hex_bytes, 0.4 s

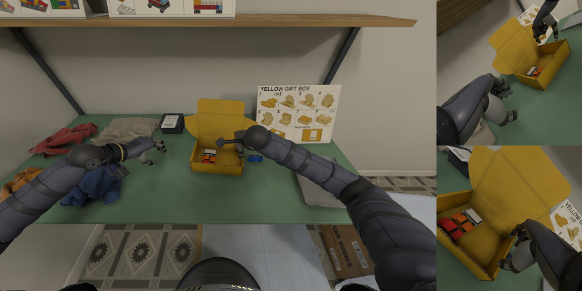R 88 464 425, 3 99 10, -11 -10 99, 38, tips 15 11 125, 15 84 126, 6 44 74, -10 40 66, -21 39 60. L -236 443 369, 19 94 27, -54 34 -77, 36, tips 15 -21 124, 21 -73 126, 4 -72 125, -12 -73 121, -28 -75 110. Base. Head 0 46. Camera 575, 0 72 70, 100 0 0

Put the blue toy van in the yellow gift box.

68B7827E17B17D742C60B8007C88027FC8368028008008008008008008008008008008008008008008009F9800800800800800800800800800800800800800800800800800800800800
